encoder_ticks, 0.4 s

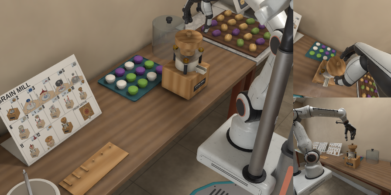R joints 33 -24 113 1 66 -47, 460 -159 377, 4 2 -100, 99 -16 4, 81, tips 21 15 176, 33 117 178, 8 118 177, -14 57 94, -31 55 84. Torso joints 456. Base. Camera -419 1211 1275, 50 -59 -63, -76 -65 1
2423,1779,3329,2061,2800,1514,81,21,15,176,33,117,178,8,118,177,-14,57,94,-31,55,84,456,0,0,2048

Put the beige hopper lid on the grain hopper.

2423,1778,3326,2054,2815,1511,81,21,15,176,33,117,178,8,118,178,-14,57,94,-30,56,84,456,0,0,2048
